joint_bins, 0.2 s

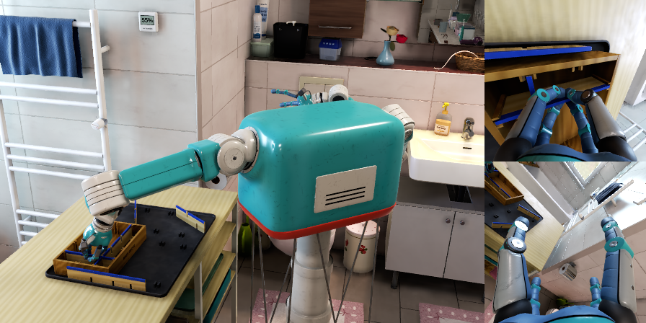R joints 32 37 -10 135 58 -67 99, 441 -120 1201, 59 75 -30, 79 -61 1, 126, tips 0 -73 123, 72 0 123, 0 72 123, -72 0 123. L joints -9 83 -25 106 -136 53 129, 323 603 853, 28 31 -91, -11 95 29, 3, tips 0 7 123, 7 0 122, 0 -10 123, -9 0 123. Torso joints 532. Base. Camera -1138 797 1754, 83 -41 -38, -43 -90 1

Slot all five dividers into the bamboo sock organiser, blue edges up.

129 127 127 127 127 128 128 255 128 128 128 128 128 128 128 128 128 128 128 128 130 123 126 123 126 127 125 0 128 128 128 128 128 128 128 128 128 128 128 128 128 128 128 128
